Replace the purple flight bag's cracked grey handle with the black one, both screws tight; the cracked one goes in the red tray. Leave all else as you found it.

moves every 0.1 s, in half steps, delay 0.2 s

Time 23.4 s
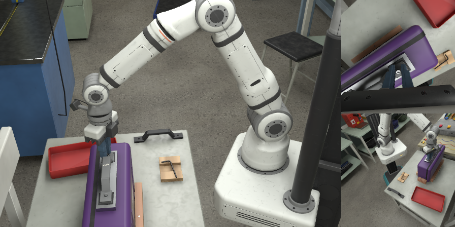C536 R450706485500600500540500592012e526597495

R506500505500618500500
R505500504500622500500
R505498504502624499500
R507498502502624499500
R507500500500624500500
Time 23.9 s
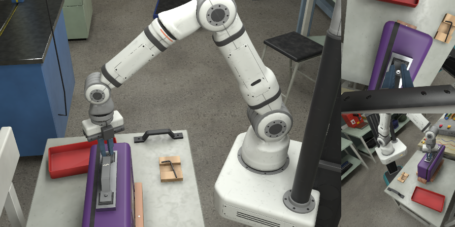C536 R451706486500600500596500529012e527597496

R508500497501622502500
R508500497502622499500
R506498495502614499487
R502500496500576500500
hold
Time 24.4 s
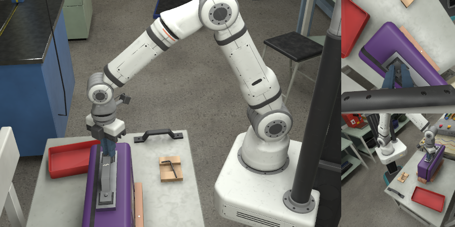C536 R453706486500600500563500422012e529596496

R500500500
hold
hold
R501500502500494500500
R500500503500460500500
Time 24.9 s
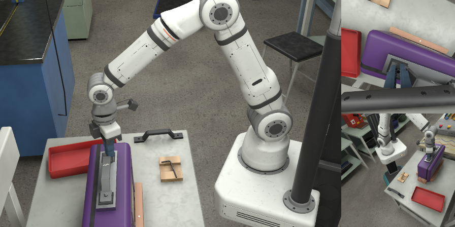C536 R453706485500600500552500414007e529596496

R498500504500420500500
R495500504500400500500
R495500504500396500500
R494500502500396500500
R494500502500394500500
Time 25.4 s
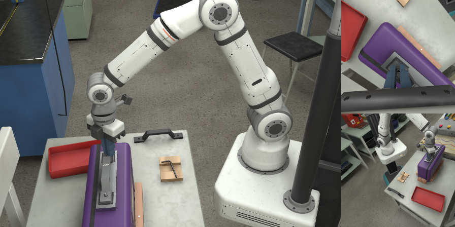C536 R452706486500600500589500454007e528596496

R494500499499394498500
R494500499499396498500
R494500499500396500500
R495500496498394501500
R495500496498394501500
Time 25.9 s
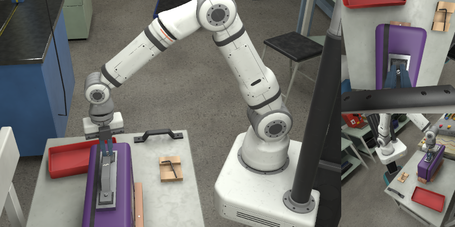C536 R451706486501600500590499544007e527597496

R496500495498402501510
R498500497500438500505
R499500498500476500500
R500500500
R501500502500506500500
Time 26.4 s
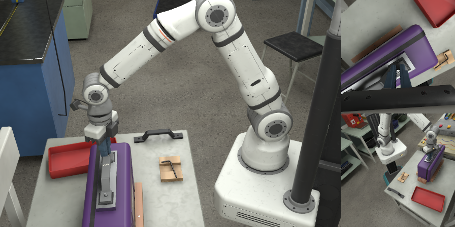C536 R450706485501600500536499593013e526597495

R502500503500542500500
R502500503500582500500
R505498504500604500500
R505498504501608502500
R505500504501608502500
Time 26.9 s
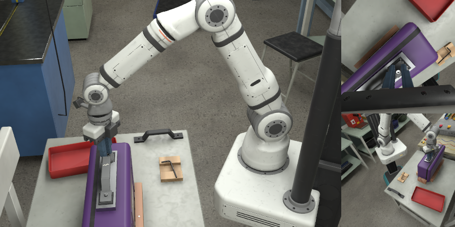C536 R450706485501600500568500574012e527597496

R506500501500608500500
R506500501502608499500
R507500500502608499500
R506500498500608500500
R506498498500610500500
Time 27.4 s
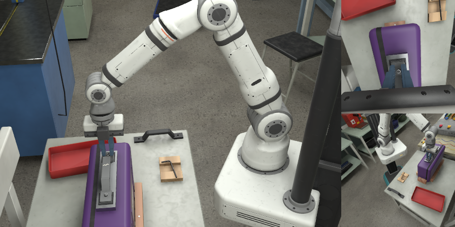C536 R452706486500600500597500477012e528596496

R506498498500610500500
R505500496500600500487
R502500496500564500500
R500500497500526500500
hold
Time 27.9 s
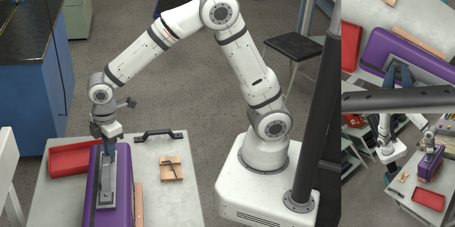C536 R453706485500600500550500413008e529596496

hold
hold
R498500501500456500500
R495500504500412500500
R495500504500390500500
R494500502500388500500
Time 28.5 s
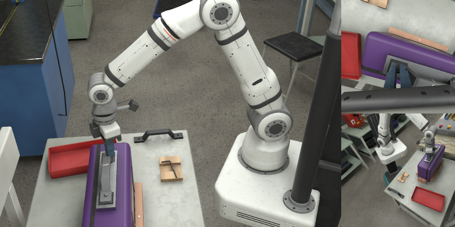C536 R453706486500600500569500428007e529596496

R494500502500388500500
R493500500499388498500
R494500499499390498500
R493500498498390501500
R495500496498388501500
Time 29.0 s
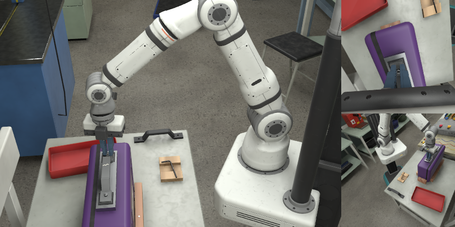C536 R451706486501600500600499509007e527597496

R496500495498388501500
R496500495500388500500
R498500494500396500510
R499500496500432500505
hold
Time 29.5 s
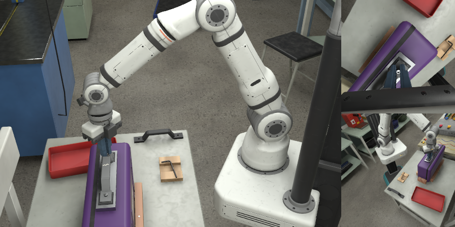C536 R450706485500600500540500592008e526597495

hold
R501500502500508500500
R502500503500542500500
R504498505500580500500
R504498505500604500500
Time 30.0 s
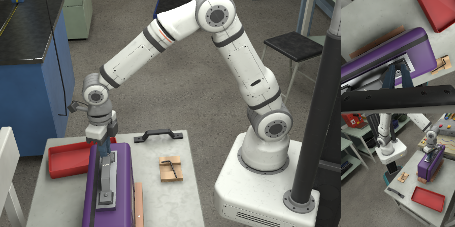C536 R450706485500600500533500594012e527597495

R504500505500608500500
R505500504500608500500
R507500502500608500500
R506498501502608499500
R506500501502608499500
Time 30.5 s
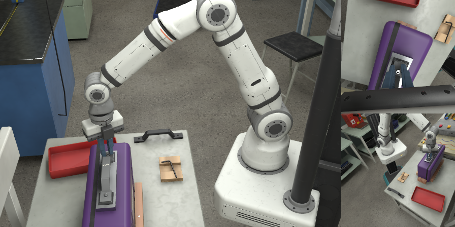C536 R451706486500600500595500532012e528597496

R506500498500608500500
R506500498500608500500
R505498496502606499500
R505500496502606499500
R504500495500608500500
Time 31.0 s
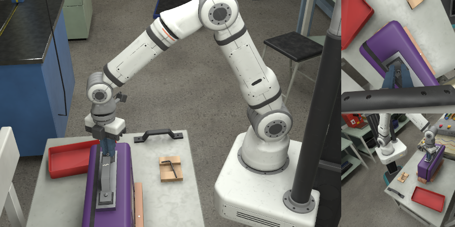C536 R452706486500600500575500433012e528596496

R504498495500602500487
R502498496500566500500
hold
hold
R500500500500492500500
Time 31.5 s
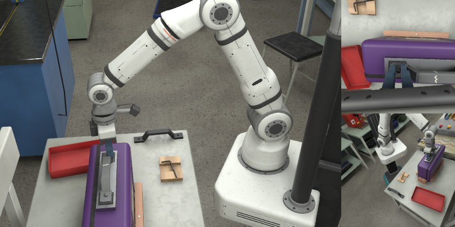C536 R453706485500600500517500401009e529596495

R500500503500454500500
R498500504500414500500
R496500505500390500500
R496500505500386500500
R495500504500386500500
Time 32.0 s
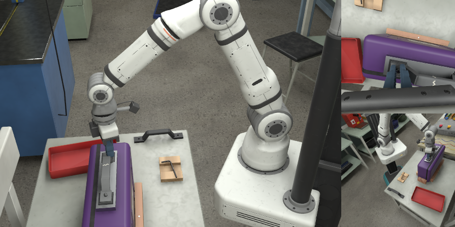C536 R453706485500600500563500422008e529596496

R494500502500386500500
R494500502497384500500
R494500499497384500500
R494500499500386500500
R495500496500386500500
